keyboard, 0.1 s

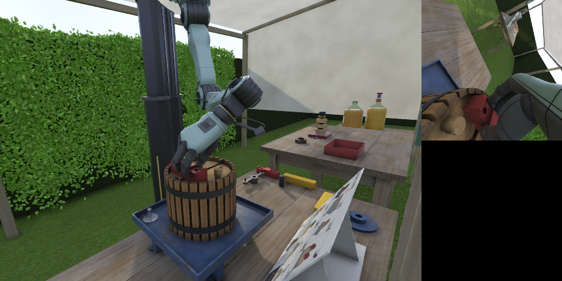R -65 227 552, -36 85 37, -71 0 -70, 29, tips 20 31 148, 31 78 150, 8 79 150, -13 51 68. Base. Camera 519, -1 26 97, 100 3 0

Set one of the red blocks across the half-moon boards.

> x15 thumb -2 -10 2 index 0 5 0 middle 0 5 1 ring 0 1 -1
